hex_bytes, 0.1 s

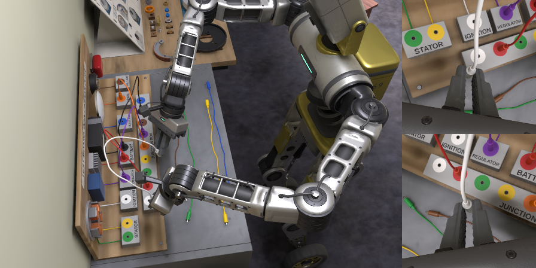R -132 1046 715, -30 87 -40, -69 9 72, 10. L -135 1049 556, -42 87 24, 38 -7 92, 10. Base. Camera 1174, -1 81 59, 100 1 0

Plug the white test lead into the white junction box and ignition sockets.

8167EC8117DF84E7E3FFF8987FE8A881885D7EFFF0800800800
